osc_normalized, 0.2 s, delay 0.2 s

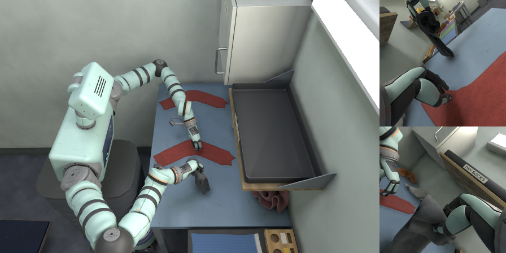R 499 -110 170, 42 24 -87, 76 43 49, 8, tips 12 21 105, 18 41 105, 2 42 107. L 491 92 41, 7 -12 -99, -48 86 -14, 9, tips 13 -29 104, 18 -50 105, 3 -50 105. Base. Camera 485 -621 1072, -2 63 -77, 100 0 -2

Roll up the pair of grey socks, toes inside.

[0.034, -0.007, -0.046, -0.019, 0.036, 0.000, 0.99, 0.000, 0.000, 0.000, 0.000, 0.000, 0.000, 0.000, 0.000, 0.000, -0.001, -0.002, 0.001, 0.000, 0.000, 0.000, 0.78, 0.000, 0.000, 0.000, 0.000, 0.000, 0.000, 0.000, 0.000, 0.000, 0.000, 0.000, 0.000]
